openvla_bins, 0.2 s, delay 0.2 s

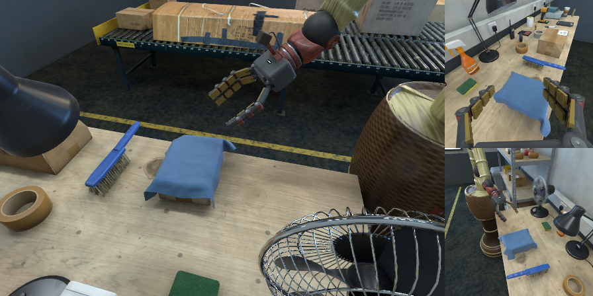R 2 -93 589, -78 59 21, -31 -65 70, 110. Camera 576, 1 -74 -67

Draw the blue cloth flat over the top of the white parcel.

done
